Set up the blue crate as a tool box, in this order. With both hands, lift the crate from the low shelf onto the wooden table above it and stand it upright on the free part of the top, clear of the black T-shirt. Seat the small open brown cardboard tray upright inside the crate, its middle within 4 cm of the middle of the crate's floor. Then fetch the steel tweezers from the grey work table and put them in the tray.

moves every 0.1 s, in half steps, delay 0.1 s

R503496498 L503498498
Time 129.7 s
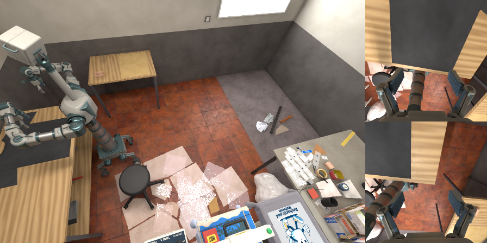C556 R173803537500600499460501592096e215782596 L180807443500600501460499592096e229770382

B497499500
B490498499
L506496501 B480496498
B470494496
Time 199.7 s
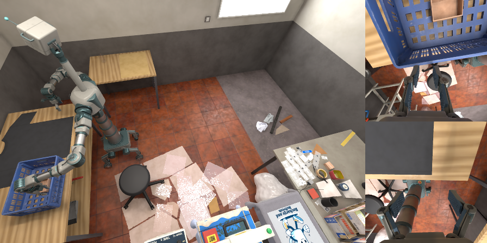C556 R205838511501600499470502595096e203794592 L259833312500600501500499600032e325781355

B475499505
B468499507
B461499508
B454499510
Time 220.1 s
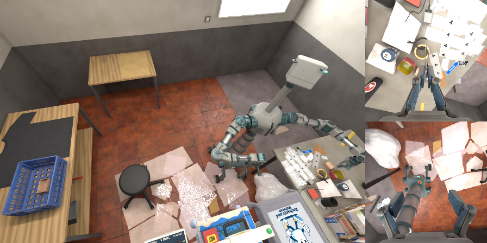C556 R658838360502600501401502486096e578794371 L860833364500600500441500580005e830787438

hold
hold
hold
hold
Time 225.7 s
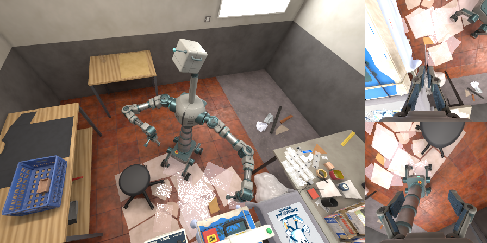C556 R444838417502600500413502548096e391794471 L608833299500600500501500600005e634787376

B502426459
B502428460
B502429461
B502430462
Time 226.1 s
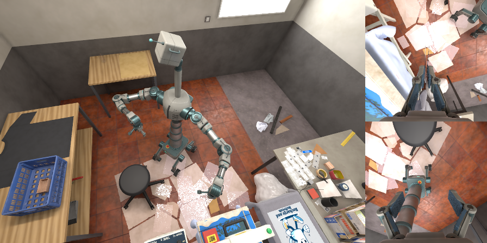C556 R411838443502600499419502559096e364794502 L559833305500600500513500599005e593787378

B503432463
B503435464
B502438466
B502440467
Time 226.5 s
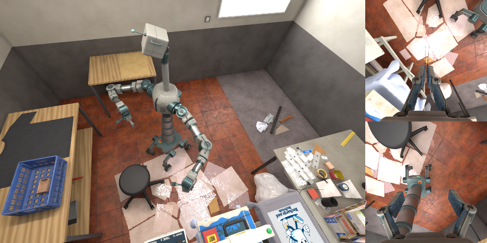C556 R382838469502600499426502567096e342794534 L514833316500600500524500597005e556787385

B502442469
B502446470
B502449472
B503452474
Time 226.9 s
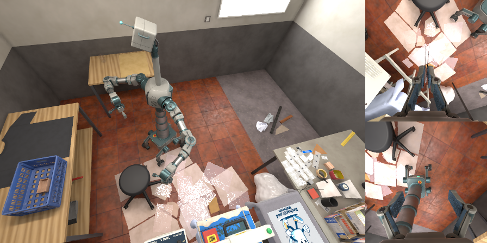C556 R361838494502600499433502574096e327794563 L479833329500600500533500594005e526787395

B502455475
B502459477
B502462479
B502466482
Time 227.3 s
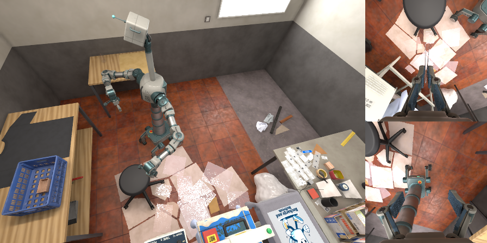C556 R346838515502600499438502579096e317794586 L451832342500600500540500592005e502787404

B501471484
B501475486
B501479488
B501483490
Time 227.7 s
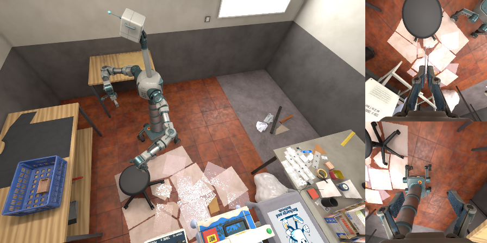C556 R338838529502600499442502581096e311794603 L434832351500600500544500590005e487787411

B501487493
B501491495
B500495498
B502499499
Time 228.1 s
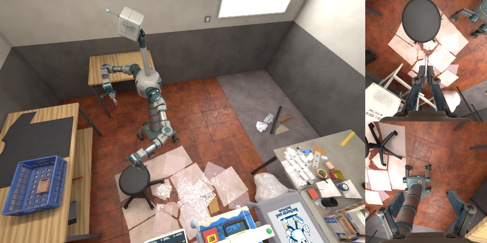C556 R334838535501600499444502583096e309794610 L427832355500600500546500589005e480787414

B508501497
B516501493
B524501490
B531501488
